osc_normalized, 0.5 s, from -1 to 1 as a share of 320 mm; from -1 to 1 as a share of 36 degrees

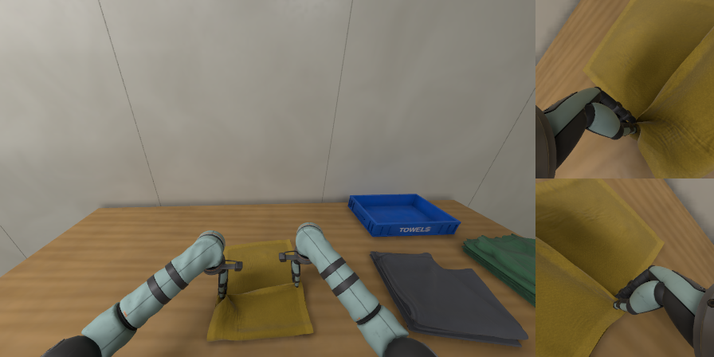R 544 -93 46, -43 3 -90, 90 6 -43, 0, tips 13 33 105, 18 41 105, 4 44 106. L 512 143 44, -43 -3 -90, -90 -6 43, 0, tips 11 -29 105, 18 -40 105, 2 -41 106. Base. Head 0 18. Camera 154 1 607, 91 0 -42, 0 -100 0

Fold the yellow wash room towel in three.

[0.035, 0.004, -0.011, -0.013, 0.030, -0.003, 1.00, 0.000, 0.000, 0.000, 0.000, 0.000, 0.000, 0.000, 0.000, 0.000, 0.015, 0.002, -0.011, -0.002, 0.029, 0.002, 1.00, 0.000, 0.000, 0.000, 0.000, 0.000, 0.000, 0.000, 0.000, 0.000, 0.000, 0.000, 0.000, 0.000, 0.000]
